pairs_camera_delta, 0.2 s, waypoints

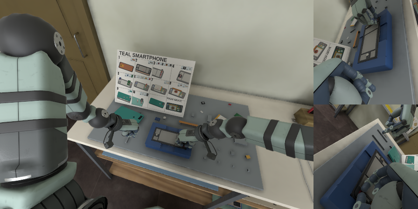R 121 187 636, -1 67 74, -94 -25 21, 0, tips 15 29 90, 16 45 92, 6 37 55, -8 34 50. L -106 141 634, 0 67 74, -90 32 -28, 0, tips 18 -37 67, 15 -41 105, 5 -36 62, -8 -33 56. Base. Head 22 48. Camera 642, 0 -67 -74

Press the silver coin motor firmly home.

R: position x=+0 y=-1 z=-1 thumb thumb_x=+1 thumb_y=+4 thumb_z=-2 index index_x=+1 index_y=-4 index_z=-2 middle middle_x=+0 middle_y=+1 middle_z=-1 ring ring_x=+0 ring_y=+1 ring_z=-1 | L: position x=+0 y=+0 z=+0 grip=+1 thumb thumb_x=+0 thumb_y=+0 thumb_z=+0 index index_x=+0 index_y=-1 index_z=+0 middle middle_x=+0 middle_y=+0 middle_z=+0 ring ring_x=+0 ring_y=+0 ring_z=+0 | base forward=+0 left=+0 turn_left=+0.0
